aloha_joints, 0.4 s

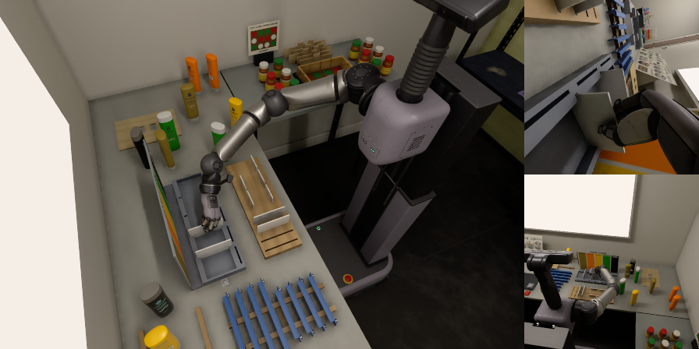R joints 69 29 99 60 -69 -41 -88, 641 -40 33, 46 8 -88, -1 100 8, 0, tips 13 34 104, 21 44 105, 5 45 105, -9 36 47. Torso joints 804. Base. Camera 677 472 955, -24 -55 -80, -92 39 1
[1.204, 0.513, 1.721, 1.049, -1.200, -0.708, -1.539, 0.00, 0.013, 0.034, 0.104, 0.021, 0.044, 0.105, 0.005, 0.045, 0.105, -0.009, 0.036, 0.047, 0.804, 0.000, 0.000, 0.000]

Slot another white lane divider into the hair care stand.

[1.201, 0.513, 1.720, 1.049, -1.200, -0.706, -1.541, 0.08, 0.012, 0.029, 0.104, 0.021, 0.049, 0.104, 0.006, 0.050, 0.105, -0.009, 0.036, 0.047, 0.804, 0.000, 0.000, 0.000]
